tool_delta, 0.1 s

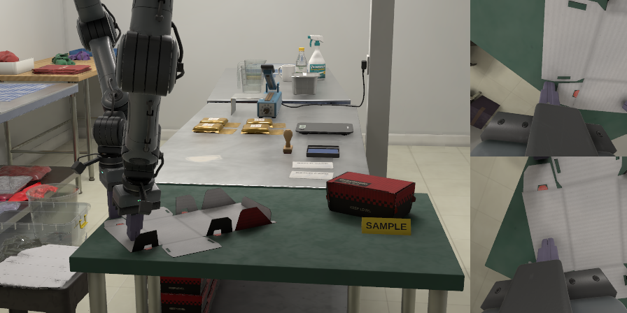R -234 534 1435, -16 95 28, 87 0 48, 0. L -303 538 1590, -1 100 3, 39 3 -92, 0. Base. Camera 551, 0 24 97, 100 1 0

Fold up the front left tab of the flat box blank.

R499500504500500500505 L499501502500500500500
